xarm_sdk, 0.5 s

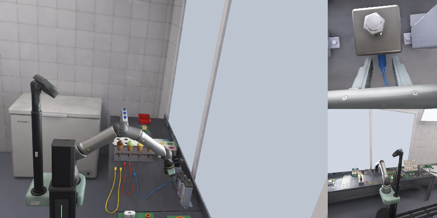R 44 -710 58, 0 -37 -93, -100 0 0, 32. Base. Camera -1538 -220 1188, 92 -20 -35, -16 -98 13
arm.set_servo_cartesian([44.2, -709.7, 57.9, -179.9, -21.5, -90.1])
arm.set_gripper_position(250)
base.move(0.0, 0.0, 0.0)

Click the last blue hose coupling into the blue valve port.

arm.set_servo_cartesian([62.3, -656.8, 96.7, -179.9, -21.6, -70.1])
base.move(-0.2, 0.0, 0.0)
